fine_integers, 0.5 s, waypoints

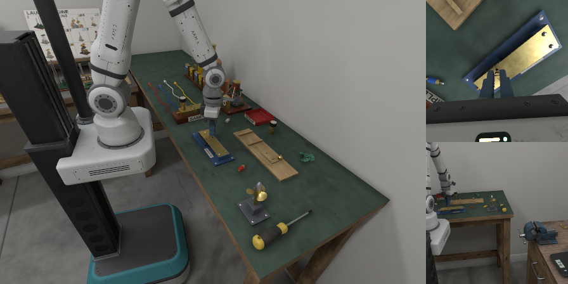R 396 -49 937, 0 0 -100, -40 -92 0, 10. Camera 199 -725 1426, 23 76 -61, 96 -26 3
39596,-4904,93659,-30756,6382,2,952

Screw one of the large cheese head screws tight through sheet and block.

39812,-4951,92885,-30750,6405,0,0
